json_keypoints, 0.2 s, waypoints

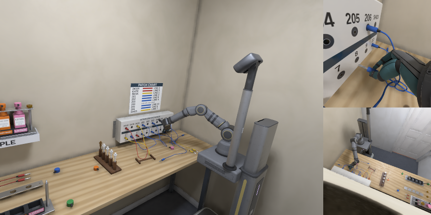R 633 92 104, 55 1 -84, 1 -100 0, 2, tips 14 28 104, 14 48 104, 6 38 52. Base. Camera -495 1247 777, 70 -67 -26, -67 -74 11
{"arm": {"points": [567.1, 91.1, 203.9, 632.7, 103.0, 103.5, 633.0, 80.5, 103.6], "thumb": [14.1, 27.8, 104.3], "index": [14.3, 47.9, 104.3], "middle": [5.9, 37.8, 52.2]}, "base": [0.0, 0.0, 0.000]}

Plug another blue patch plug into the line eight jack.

{"arm": {"points": [568.5, 91.1, 203.4, 634.6, 101.9, 103.3, 634.9, 81.9, 103.3], "thumb": [14.9, 33.8, 102.3], "index": [14.3, 42.8, 102.3], "middle": [5.7, 38.1, 52.9]}, "base": [0.0, -0.1, 0.000]}
